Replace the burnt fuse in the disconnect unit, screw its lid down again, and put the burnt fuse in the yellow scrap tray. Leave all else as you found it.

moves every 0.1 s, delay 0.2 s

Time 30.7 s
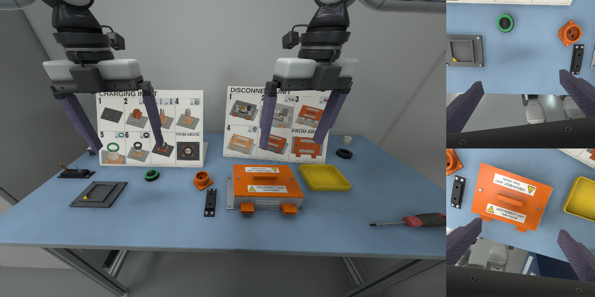C535 R538549321500600500599500513128e596494275 L442549320500600500599500513128e399494259

hold
R500498500 L500498500
R500492500e500491500 L500491500e500491500
R500483500e500482500 L500483500e500482500
R500477500e500478500 L500477500e500478500
R500474500e499478500 L500474500e501478500
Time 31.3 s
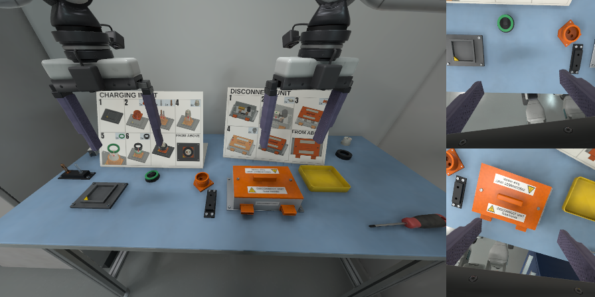C535 R538548321500600500599500513128e596495274 L442549320500600500599500513128e399495259

R500476500e499479500 L500476500e501479500
R500479500e500480500 L500479500e501480500
R500481500e500480500 L500481500e500480500
R500480500e500480500 L500481500e500480500
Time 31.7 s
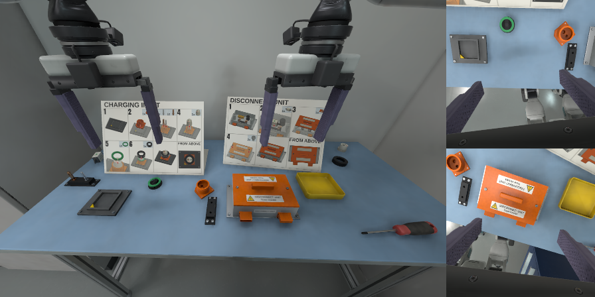C535 R538547321500600500599500513128e596495274 L442547320500600500599500513128e400494259

R500481500e500481500 L500482500e499481500
R500487500e502482500 L500487500e498482500
R500495500 L500495500
hold
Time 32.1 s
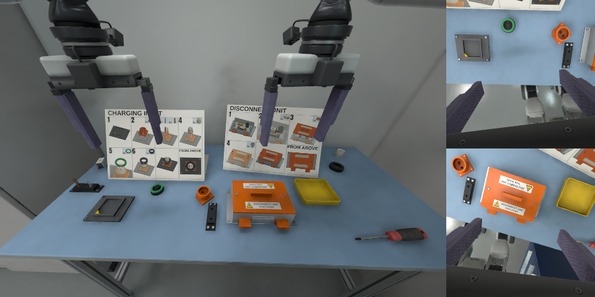C535 R538547321500600500599500513128e596495275 L442548320500600500599500513128e400494259

hold
hold
hold
B500500499
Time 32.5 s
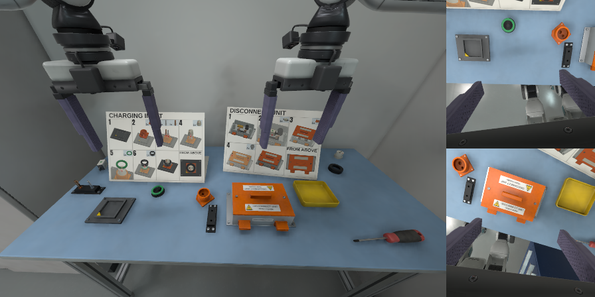C535 R538549321500600500599500513128e596494274 L442549320500600500599500513128e399494259

B502500492
B506500479
L501500501 B511500464
R502501501 B515499450
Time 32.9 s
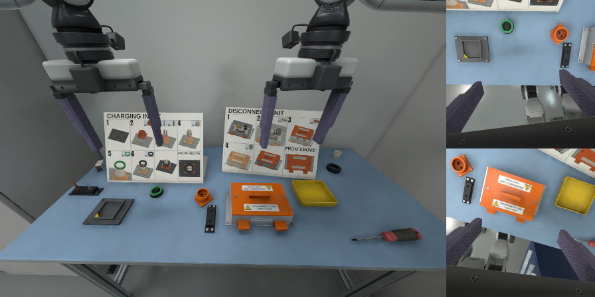C535 R538548321500600500599500513128e596494275 L442549320500600500599500513128e399494258

L502500501 B517499440
B519499434
B520499431
B519499431
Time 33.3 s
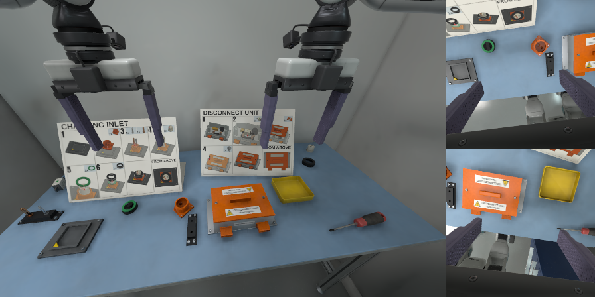C535 R538549321500600500599500513128e595494276 L442549320500600500599500513128e398494256

R501500500 B518499435
B516499442
B514499452
B510499465
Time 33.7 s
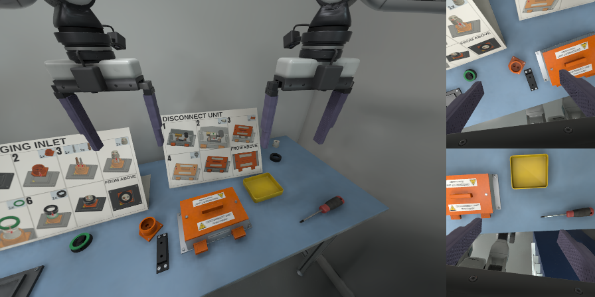C535 R539549321500600500599500513128e595494276 L442549320500600500599500513128e399494256

R498499500 L499500500 B505500481
R498499499
L498499498
hold
